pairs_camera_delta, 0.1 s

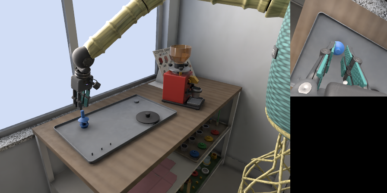R -301 30 907, -22 81 54, 54 -36 76, 25. Base. Camera 1327, 1 -91 -42

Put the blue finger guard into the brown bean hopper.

position x=-3 y=-2 z=+4 rotation rx=-4.5 ry=+1.3 rz=-7.7 | base forward=+0 left=+0 turn_left=+0.0
